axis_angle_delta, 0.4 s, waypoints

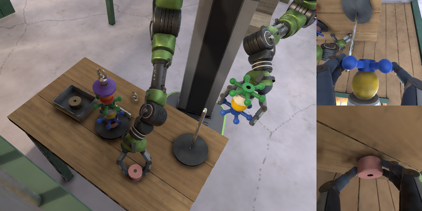R 659 -171 28, 53 21 -82, -36 93 0, 49, tips 0 -33 145, 12 33 146, -12 33 146. L 450 111 268, 75 -34 -56, 41 91 0, 100, tips 0 58 146, 12 -60 147, -12 -58 147. Base. Camera 945 -41 880, -57 -13 -81, -29 96 5

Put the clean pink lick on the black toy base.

right position: -1.8 1.8 8.9; rotation: 0.00 0.01 1.00 7.6; gripper: 3.4; thumb: 0.0 1.3 -0.3; index: 0.0 -1.1 -0.2; middle: 0.0 -1.1 -0.2
left position: -0.1 0.0 0.1; gripper: 8.5; thumb: 0.0 -2.5 0.0; index: 0.0 2.2 0.2; middle: 0.0 1.7 0.1
base: 0.0 0.0 0.0
